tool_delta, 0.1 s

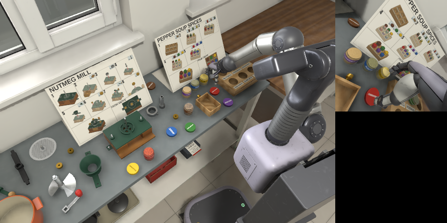R 223 898 903, 0 100 0, -39 0 92, 67, tips 12 0 104, 20 79 105, 5 79 105, -8 34 55. Base. Camera 1019, 0 79 61, 100 0 0

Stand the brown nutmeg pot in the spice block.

R560473499500500490501t500500500i500500500m500500500r500500500 B500500500
